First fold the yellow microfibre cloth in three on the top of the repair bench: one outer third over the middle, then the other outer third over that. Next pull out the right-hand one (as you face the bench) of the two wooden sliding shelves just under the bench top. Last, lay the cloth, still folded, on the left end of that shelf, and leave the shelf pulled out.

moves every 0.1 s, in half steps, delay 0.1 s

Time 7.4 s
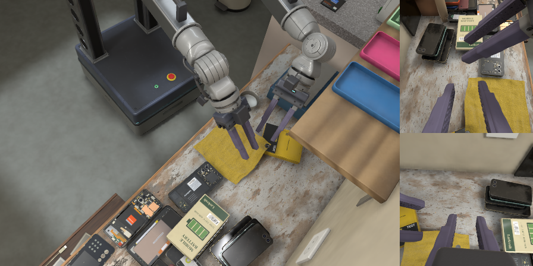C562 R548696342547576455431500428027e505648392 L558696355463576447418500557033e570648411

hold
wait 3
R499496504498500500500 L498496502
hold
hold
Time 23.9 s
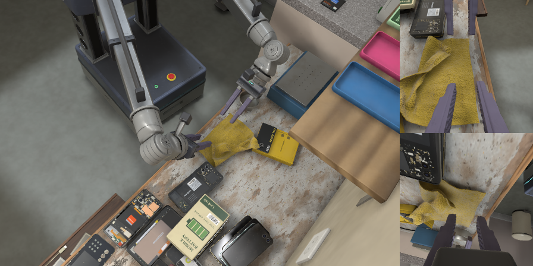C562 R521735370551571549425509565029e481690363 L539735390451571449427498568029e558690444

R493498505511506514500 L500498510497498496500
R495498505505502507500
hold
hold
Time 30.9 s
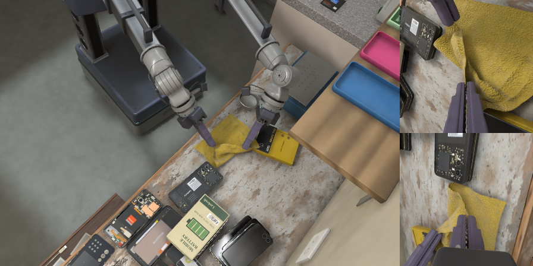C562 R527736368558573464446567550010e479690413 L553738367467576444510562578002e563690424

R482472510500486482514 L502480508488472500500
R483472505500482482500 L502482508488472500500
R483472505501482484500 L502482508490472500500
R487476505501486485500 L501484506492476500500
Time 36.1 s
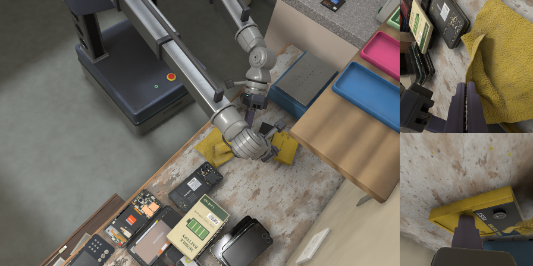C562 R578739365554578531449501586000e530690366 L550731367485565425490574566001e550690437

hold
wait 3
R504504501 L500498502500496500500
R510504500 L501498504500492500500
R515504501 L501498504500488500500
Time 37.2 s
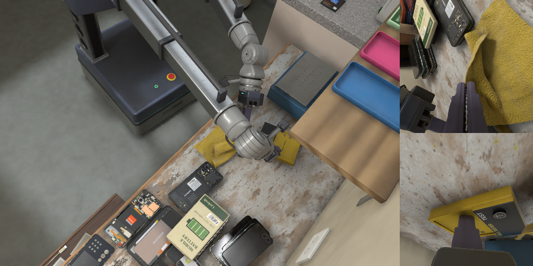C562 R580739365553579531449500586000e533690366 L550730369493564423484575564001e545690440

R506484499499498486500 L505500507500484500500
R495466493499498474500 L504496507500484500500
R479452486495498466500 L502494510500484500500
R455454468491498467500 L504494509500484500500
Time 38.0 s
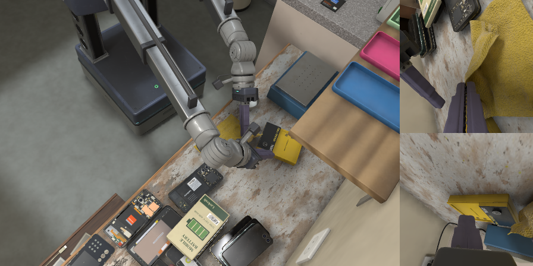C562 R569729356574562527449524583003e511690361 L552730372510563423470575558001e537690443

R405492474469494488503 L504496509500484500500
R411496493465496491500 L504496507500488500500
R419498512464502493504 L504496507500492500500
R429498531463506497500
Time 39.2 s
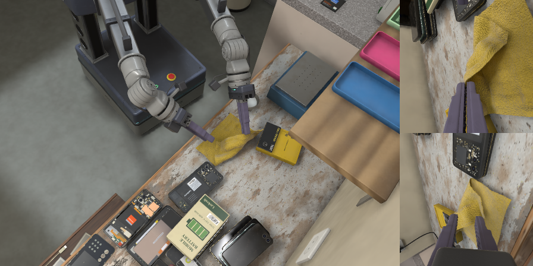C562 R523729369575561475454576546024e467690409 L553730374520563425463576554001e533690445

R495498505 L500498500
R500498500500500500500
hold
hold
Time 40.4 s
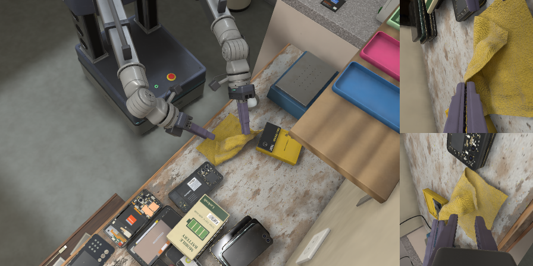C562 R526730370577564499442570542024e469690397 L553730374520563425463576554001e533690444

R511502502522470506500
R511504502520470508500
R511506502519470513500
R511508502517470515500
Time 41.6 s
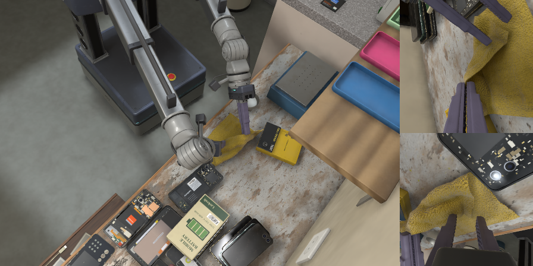C562 R532740370533579552406528518027e500690361 L553730374520563425463576554001e533690444

R500508502497500515500
hold
hold
hold
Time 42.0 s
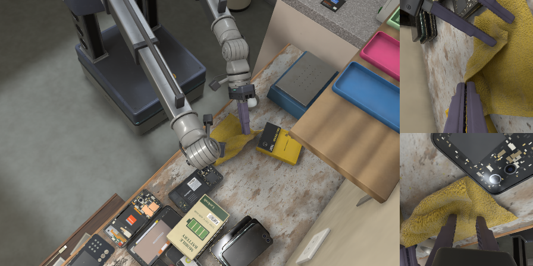C562 R532742370526582551404520518027e505690361 L553730374520563425463576554001e533690444

R500496500500500500494
hold
hold
hold
hold
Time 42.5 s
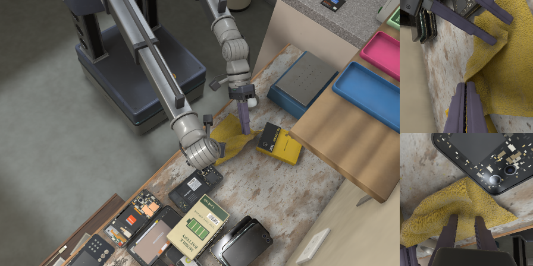C562 R533742370526582551404520518021e505690361 L553730374520563425463576554001e533690444

hold
R500498502500500500492
R504498501498500500500
R506498501498500500495
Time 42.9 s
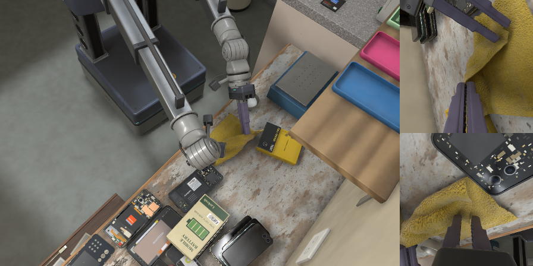C562 R533742370526582551404520517013e505690361 L553730374520563425463576554001e533690444

R508498500
R508498500498500500495
R508498500
R506498501
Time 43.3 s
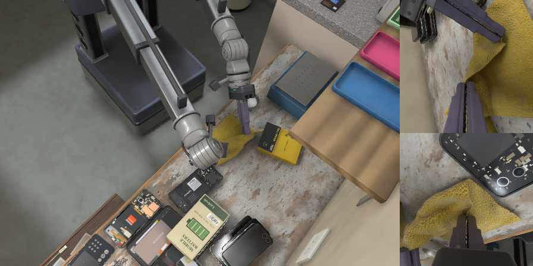C562 R534742370526583550403520517001e507690361 L553730374520563425463576554001e533690444

R508498500
hold
R504498501
hold
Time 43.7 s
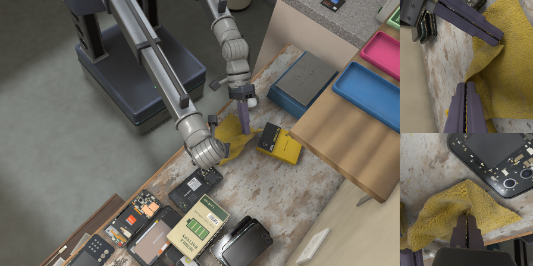C562 R536742369526583550403519517001e508690361 L553730374520563425463576554001e533690444

hold
hold
R500496500497498495500 L500498502500498502500
R500492498495496487500 L500498500500494502500
R499488496493492477500 L500498500500492502500
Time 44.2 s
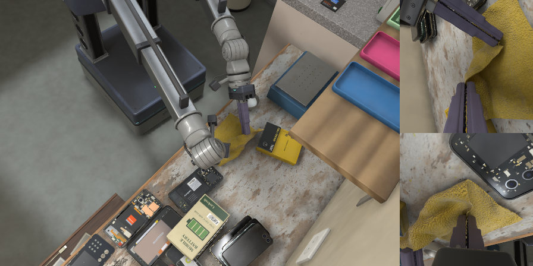C562 R536742369529582549404524515001e507690361 L553730374521564426461575553001e532690444

R501486494490490471500 L500498500500490500500
R501486494488490470500 L500500500502490500500
R500484492488488470500 L500500498502488502500
R500484490486486472500 L500500498500488502500
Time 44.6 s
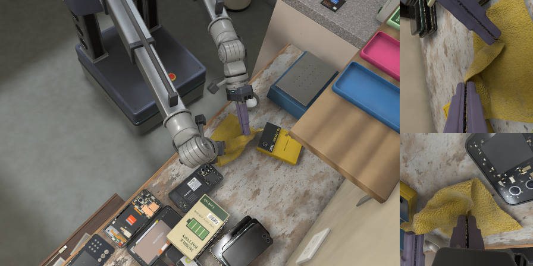C562 R536740368541579546410542507001e501690362 L553731373525564428458575552001e531690443

R501484485484486473500 L500500500500490502500
R501484484485484474500 L500500500502490502500
R502484481485482476500 L500502500502488502500
R504486477485480476500 L500502498502488502500
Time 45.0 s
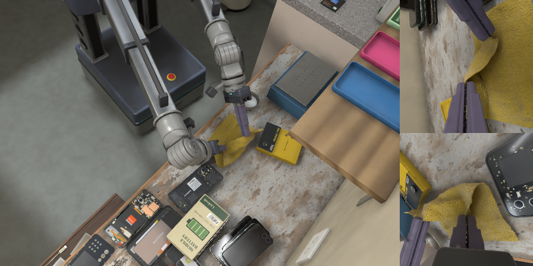C562 R536737364551574543421561489001e494690360 L553732373531566431452573548001e527690440

R503486473484478479500 L500500498500490502500
R504486469486476478500 L502500498500490502500
R504488469486476480500 L502500500500490502500
R503490475489482484500 L500500500502492502500
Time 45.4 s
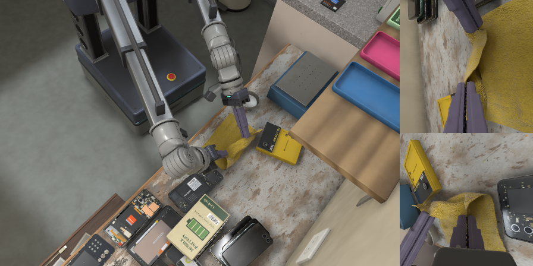C562 R537735358555571544433569472001e493690355 L553732372535567434448572546001e526690438

R503492485492486489500 L500500500500494502500
R503494493495492495500 L500498500500496502500
hold
hold
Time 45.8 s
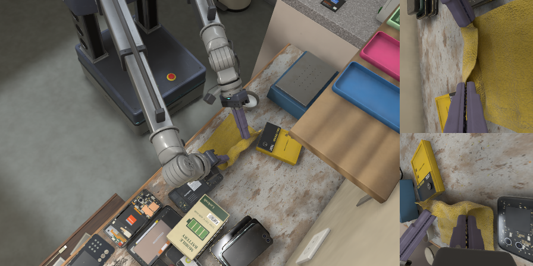C562 R537734355556570545440571463001e493690350 L554733372537567436446572544001e524690436

R498496502
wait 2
R500502502498498502500 L499504504503494504500
R500508502495496505500 L497510507505488507500
R499514504492492510500 L494518509509482513500
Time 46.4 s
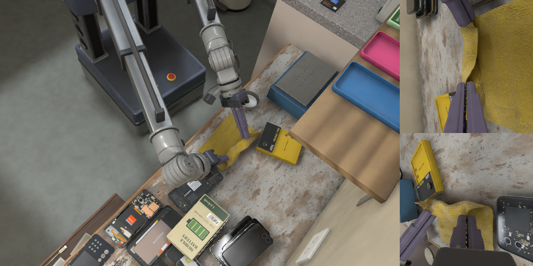C562 R537735355555571545440570462001e494690350 L553733372537569438444570544001e524690435

R498518509490488512500 L489522515509476516500
R493518514491488514500 L485522519509474516500
R489514516492490512500 L482520522509476515500
R489510515493492507500 L484516520507480513500
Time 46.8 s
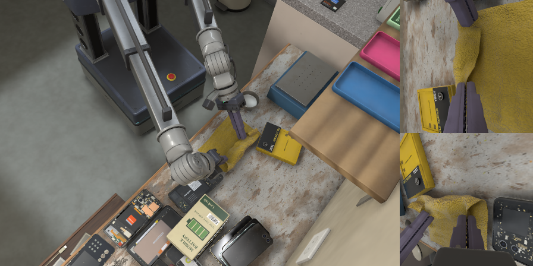C562 R537739356546577544438563454001e498690352 L551738374539576447431562538001e522690432

R492506510495494505500 L489510515506486509500
R495502507 L494504509
L497500505500498502500
L500498502
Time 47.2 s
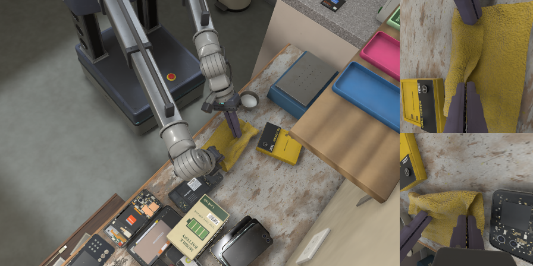C562 R535741358541580543437559450001e499690354 L549740377539580455424556533001e519690430

hold
hold
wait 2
R500494502502500500519 L498496502500502498520
R500492502504500497500 L498494502497504496500
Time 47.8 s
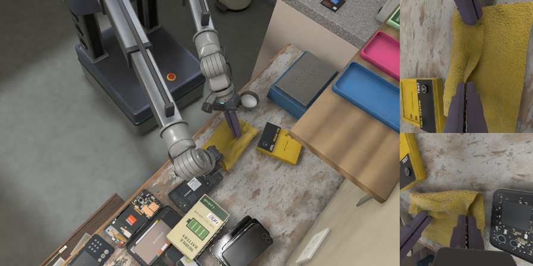C562 R535741358541580543437559450001e499690354 L549741377539580455424556533001e519690430

hold
L499496504498502500521
R498490500504504497500 L499492504496504501500
R493484497507512495513 L497488507492508500513
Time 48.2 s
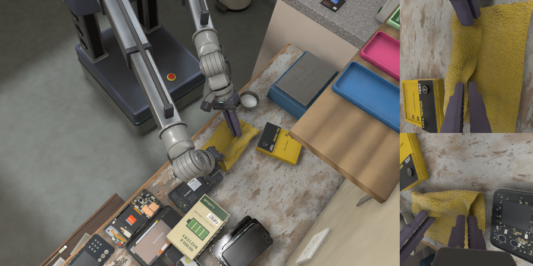C562 R535740358542579545438561451009e498690353 L548740377539579453425557534011e519690432

R491478494513520495500 L496482509488514500500
R493476495516526499500 L496480511484518503500
R495480497519528502500 L500480510484518509500
R498486498520526508500 L504484507482516514500
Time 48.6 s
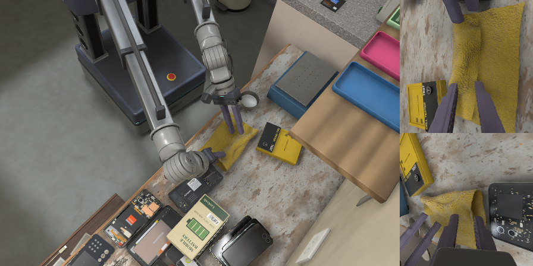C562 R533737357550574545434566465022e493690352 L548738379533575443428559536024e521690439

R500490498520526510500 L505488505485514519500
R502492500521526512500 L507490503488512523500
R502490502521526512500 L507490503491512524500
R502492500521526514500 L507490503491512524500
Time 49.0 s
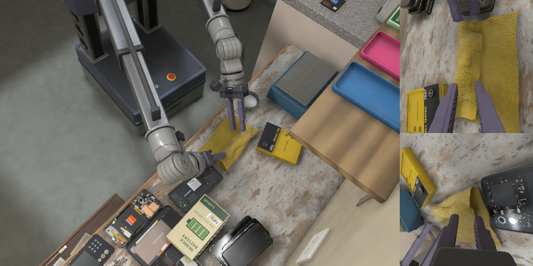C562 R533735356554571546424564491022e490690351 L549735380515572432423552538024e533690447

R502494500519526515500 L507492503493512524500
R502494502519526515500 L507492503495512525500
R502494502519524515500 L507494503499510527500
R502494500521524514500 L507494503501510526500
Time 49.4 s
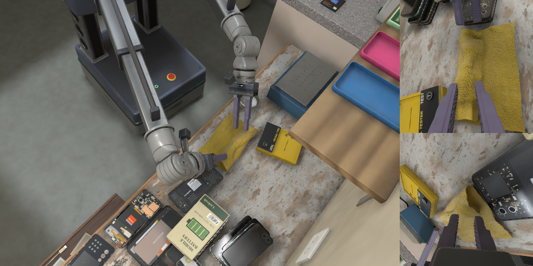C562 R534734356555570546418555516022e490690351 L550734380496570428419539543024e544690448

R502494500521524514500 L507494503501512526500
R502494502521526514500 L507492505503512526500
R503494504521526514500 L507492507505512525500
R502494502521524514503 L507494507507512525500
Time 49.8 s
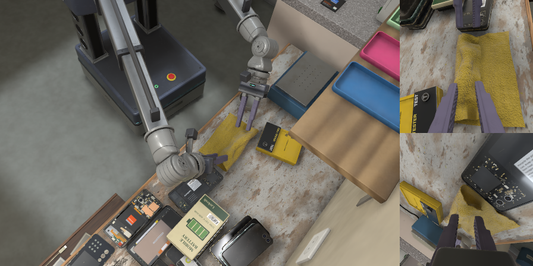C562 R534733356556568546418542539022e490690351 L552733380477568431416522550024e556690446

R502494500521524514500 L509492506507510525500
R502494500519522515500 L509492506509510523500
R502496502517518513500 L509494504508510519500
R503496504512514510503 L507494505507508513500
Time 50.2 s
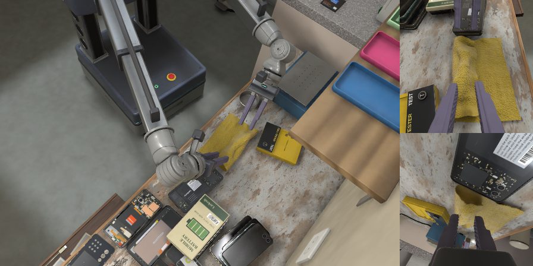C562 R535733356557568547422526557023e490690350 L554732381460567437418505557024e567690442

L503496504504504507500
hold
R498496500500500500500
hold
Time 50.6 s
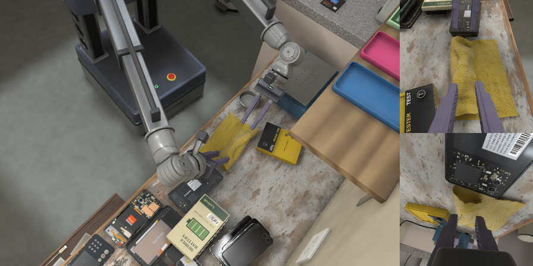C562 R535733356557567547424521562025e490690350 L554732382455566440420500559024e569690441

hold
R500496502
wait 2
R503504504499502506496 L502504502504500497497
R507512505500504512491 L507514503507502495492
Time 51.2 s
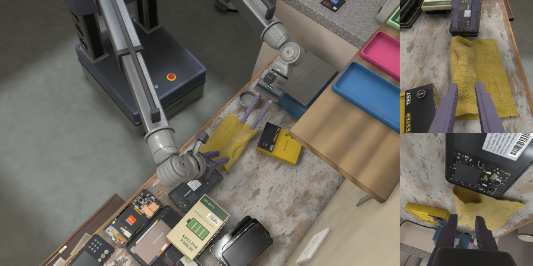C562 R535733356557568547424521562025e490690350 L554732382456567440420500559024e569690441

R511520506500506518500 L509522502512502489500
R513526506499508525500 L509530502518502486500
R509528504495506527500 L505532503520502486500
R503528504493502528500 L502528502520500486500
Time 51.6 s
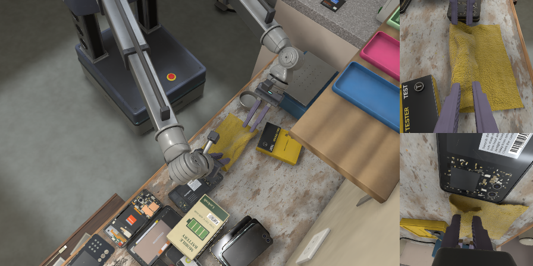C562 R538739357547577544425508566016e498690352 L556739382461577449421500561016e568690436

R500522502494502524500 L500522502516500487500
R500514502495502517500 L500514502510500490500
L500506502505500495500
hold
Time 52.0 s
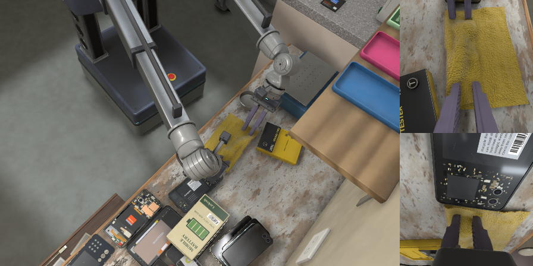C562 R538743357537584541425500566016e504690354 L556743382467583456421500561016e566690432

R498490502500498492500 L498490502495500505500
R500482502501498484500 L498480502489500508500
R498476502502500479500 L500476502488500511500
R501474504504500479500 L498474498486500511500
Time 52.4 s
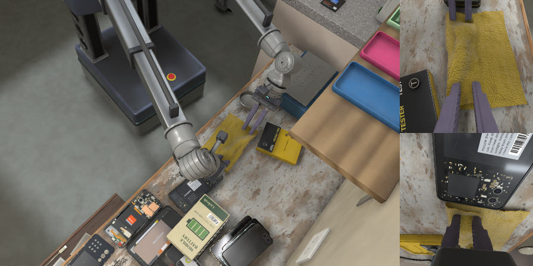C562 R538741357542581541425506566016e502690354 L556741382464580453420500561016e567690433

R509472513507498482500 L489472488486500511500
R517474525509498486500 L481474475485500509500
R524486536505500495500 L473486465493500504500
R524502538499500504500 L470502463502500498500
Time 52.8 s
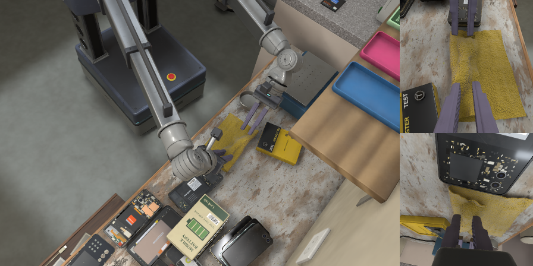C562 R541736361551573545425511566016e499690356 L553736377459573446420500561016e567690433

R515518526497500517500 L479518476511500492500
R506526509499502527500 L492526491516500489500
R502524502495502525500 L498526500516500489500
R500520502491500518500 L500520502514500489500
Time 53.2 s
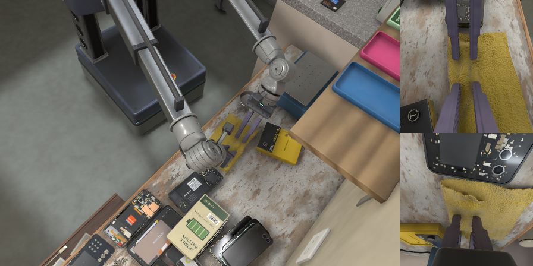C562 R543741364541580544425502566016e505690359 L550740374463580452421500561016e563690427

R498510502 L501510504509500492500
R498500502496500501500
R498490500498500492500 L498490502496500503500
R498480502501500484500 L498480502489500508500
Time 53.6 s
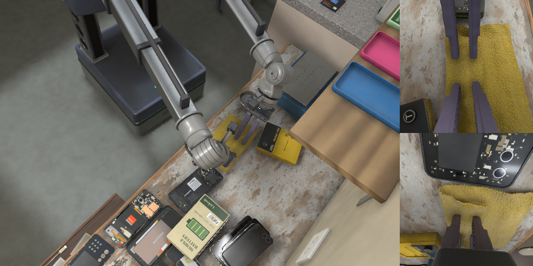C562 R543743364537583541425501566016e508690361 L550743374466583456421500561016e560690424

R500476502502500479500 L500476502486500511500
R496476503502498481504 L499474504486500511504
R483470507511496484500 L490470522484500511500
R464468513516494489511 L480468543484498511511
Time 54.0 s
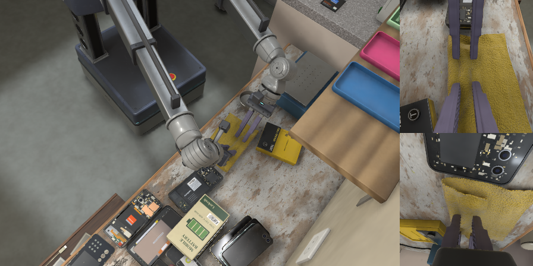C562 R541738365548575545425509565016e501690360 L549737375460575447420500561016e563690431

R441476520516490497500 L469476567489498508500
R426486527513488506513 L465486578495498503512
R433492523510490508500 L469492569
R451494518505492505500 L478496551500498500500
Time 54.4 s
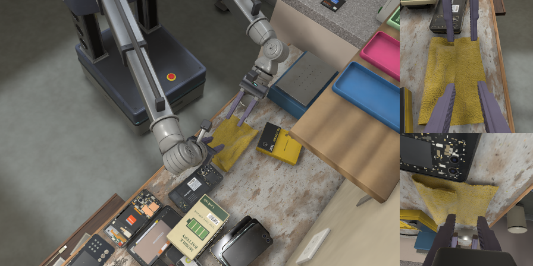C562 R528735369544571555420502561031e491690358 L543734390458570443420500559031e557690448

R473496509503496504500 L487498527
R491498504
hold
hold
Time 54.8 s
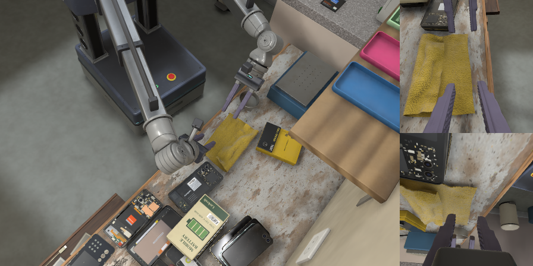C562 R524735370542571557419500559031e489690358 L541734393458570443419500559031e556690451

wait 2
R500492502 L500492502
R500480502e500484500 L500480502e500484500
R500470502e500472500 L500470502e500472500
R500468502e500472500 L500468502e500472500
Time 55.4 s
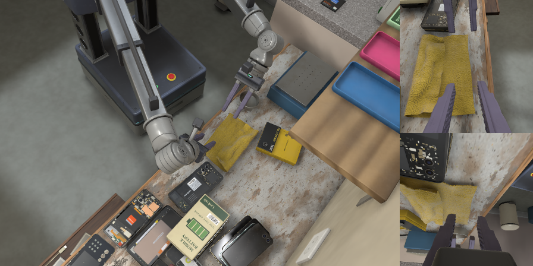C562 R524732370542571557419500559031e489687358 L541732393458571443419500559031e556687451

R500478502e500482500 L500478502e500482500
hold
hold
R498510500495500503500 L498508502505500497500
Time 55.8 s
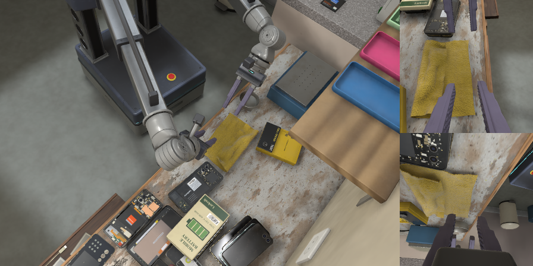C562 R525729370542571557419500559031e489685358 L541729393458571443419500559031e556685451

R498520500487498509500 L498520502511500492500
R500530502482498514500 L500530500518500486500
R502536502477500517500 L502538500523498483500
R502538502473500518500 L500538500525498483500
